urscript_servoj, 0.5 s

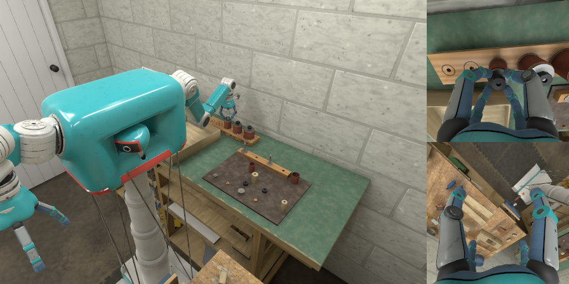R joints 85 105 -59 127 115 -101 -43, 298 -379 454, 1 -9 -100, 2 100 -9, 126, tips 0 -73 123, 72 0 123, 0 72 123, -72 0 123. L joints -15 27 96 86 13 -113 125, -93 741 103, 1 1 -100, 77 64 2, 31, tips 0 22 123, 22 0 123, 0 -22 123, -22 0 123. Torso joints 625. Base. Camera 775 -360 901, -55 61 -58, 75 66 -1
servoj([1.4804, 1.8251, -1.0299, 2.2224, 2.0152, -1.7609, -0.7567]) # right
rq_move(0) # right
set_thumb([0.000, -0.073, 0.123]) # right
set_index([0.072, 0.000, 0.123]) # right
set_middle([0.000, 0.072, 0.123]) # right
set_ring([-0.072, 0.000, 0.123]) # right
servoj([-0.2616, 0.4794, 1.6821, 1.5017, 0.2344, -1.9807, 2.1868]) # left
rq_move(193) # left
set_thumb([0.000, 0.022, 0.123]) # left
set_index([0.022, 0.000, 0.123]) # left
set_middle([0.000, -0.022, 0.123]) # left
set_ring([-0.022, 0.000, 0.123]) # left
set_torso([0.625])
set_base([0.000, 0.000, 0.0000])

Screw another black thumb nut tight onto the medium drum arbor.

servoj([-0.2272, 0.4810, 1.7137, 1.5069, 0.1756, -1.9834, 2.3196]) # left
rq_move(204) # left
set_thumb([0.000, 0.017, 0.123]) # left
set_index([0.018, 0.000, 0.123]) # left
set_middle([0.000, -0.018, 0.123]) # left
set_ring([-0.019, 0.000, 0.123]) # left
